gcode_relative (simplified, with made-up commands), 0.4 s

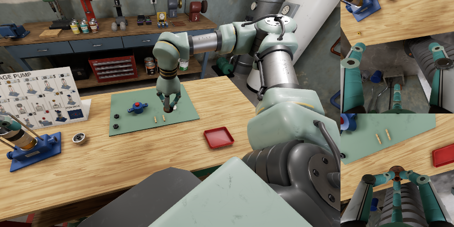R 443 -281 220, 0 1 -100, -95 -32 0, 13, tips 0 -15 146, 12 7 146, -13 7 146. L 438 215 395, 0 0 -100, 0 -100 0, 142, tips 0 82 147, 71 -41 147, -71 -41 147. Base. Head -35 48. Camera 91 -45 640, 55 -38 -74, -57 -82 0

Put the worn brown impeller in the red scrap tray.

T1 G91 G1 X-47.7 Y-54.6 Z-32.1 A-0.2 B0.1 C-5.7 S0.0
T2 G91 G1 X-0.1 Y-0.3 Z0.1
